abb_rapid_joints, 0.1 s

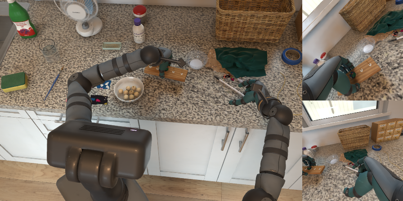R joints 83 11 -70 48 -76 51 -160, 597 84 113, -25 66 -71, 93 36 0, 44, tips 15 6 124, 15 87 126, 6 43 74, -10 41 66, -21 39 60. L joints 58 63 -45 100 46 -88 58, 504 364 52, -1 0 -100, -84 -55 0, 45, tips 15 -17 124, 21 -77 126, 4 -77 125, -13 -77 122, -27 -74 109. Torso joints 708. Camera 31 -244 1015, 30 46 -84, 79 -61 -6
T_ROB_R: MoveAbsJ [82.9,11.3,-70.4,48.1,-75.8,51.4,-160.4], vmax, fine, tool0;
T_ROB_R: g_MoveTo 44.1;
T_ROB_R: Set_thumb [15.1,6.1,124.5];
T_ROB_R: Set_index [15.3,86.9,125.7];
T_ROB_R: Set_middle [6.2,43.5,73.9];
T_ROB_R: Set_ring [-9.9,40.6,65.8];
T_ROB_R: Set_little [-21.1,39.1,59.8];
T_ROB_L: MoveAbsJ [57.9,63.4,-45.4,99.9,46.2,-88.2,57.9], vmax, fine, tool0;
T_ROB_L: g_MoveTo 45.2;
T_ROB_L: Set_thumb [15.0,-17.0,124.2];
T_ROB_L: Set_index [20.9,-77.0,125.6];
T_ROB_L: Set_middle [4.4,-77.3,125.2];
T_ROB_L: Set_ring [-12.7,-77.1,121.9];
T_ROB_L: Set_little [-27.3,-73.8,108.9];
Set_torso [708.1];

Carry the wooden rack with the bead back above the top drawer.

T_ROB_R: g_MoveTo 44.0;
T_ROB_R: Set_thumb [14.9,6.6,124.5];
T_ROB_R: Set_index [15.4,87.1,125.7];
T_ROB_R: Set_middle [6.2,43.6,73.7];
T_ROB_R: Set_ring [-10.0,41.1,65.5];
T_ROB_R: Set_little [-21.6,39.1,59.3];
T_ROB_L: MoveAbsJ [53.5,71.8,-42.7,100.2,49.4,-84.0,57.9], vmax, fine, tool0;
T_ROB_L: g_MoveTo 30.4;
T_ROB_L: Set_thumb [14.9,-33.4,121.3];
T_ROB_L: Set_index [20.8,-68.7,124.5];
T_ROB_L: Set_middle [4.6,-72.4,124.2];
T_ROB_L: Set_ring [-12.6,-74.5,121.6];
T_ROB_L: Set_little [-27.2,-73.6,108.9];
